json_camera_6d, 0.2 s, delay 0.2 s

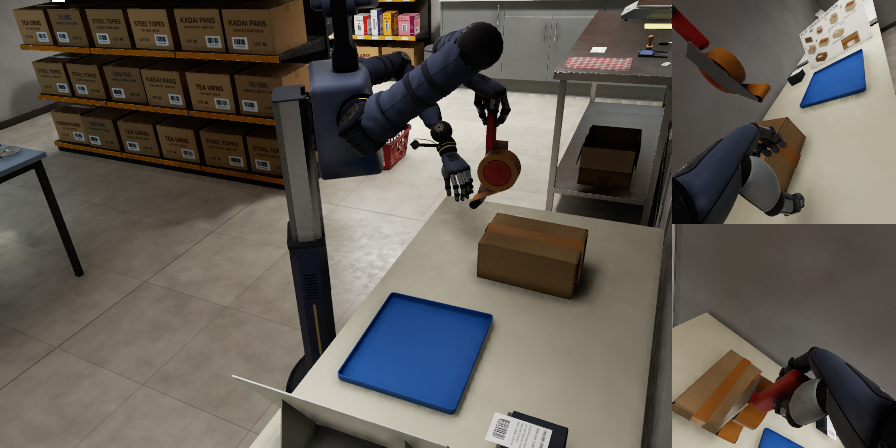R 414 -276 1492, 17 88 45, 86 9 -49, 16, tips 13 31 124, 22 62 125, 5 62 126, -10 43 56, -22 41 51. L 382 -95 1821, 14 96 25, -17 -23 96, 70, tips 15 -5 124, 21 -90 125, 4 -90 125, -13 -90 122, -28 -91 108. Base. Camera 1786, -9 -87 -49
{"right": {"position": [0.414, -0.276, 1.492], "rotation": [0.473, -0.472, 0.744, 0.865, 0.089, -0.494], "gripper": 0.016, "thumb": [0.013, 0.031, 0.124], "index": [0.022, 0.062, 0.125], "middle": [0.005, 0.062, 0.126], "ring": [-0.010, 0.043, 0.056], "little": [-0.022, 0.041, 0.051]}, "left": {"position": [0.382, -0.095, 1.821], "rotation": [-0.975, 0.176, -0.135, -0.173, -0.226, 0.959], "gripper": 0.070, "thumb": [0.015, -0.005, 0.124], "index": [0.021, -0.090, 0.125], "middle": [0.004, -0.090, 0.125], "ring": [-0.013, -0.090, 0.122], "little": [-0.028, -0.091, 0.108]}, "base": [0.000, 0.000, 0.000]}

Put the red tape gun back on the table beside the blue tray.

{"right": {"position": [0.415, -0.276, 1.491], "rotation": [0.473, -0.472, 0.744, 0.865, 0.088, -0.495], "gripper": 0.001, "thumb": [0.019, 0.062, 0.112], "index": [0.020, 0.045, 0.118], "middle": [0.005, 0.045, 0.117], "ring": [-0.010, 0.044, 0.055], "little": [-0.021, 0.041, 0.052]}, "left": {"position": [0.382, -0.094, 1.820], "rotation": [-0.976, 0.172, -0.136, -0.173, -0.228, 0.958], "gripper": 0.070, "thumb": [0.016, -0.005, 0.125], "index": [0.021, -0.089, 0.125], "middle": [0.004, -0.089, 0.125], "ring": [-0.012, -0.089, 0.122], "little": [-0.028, -0.092, 0.109]}, "base": [0.000, 0.000, 0.000]}
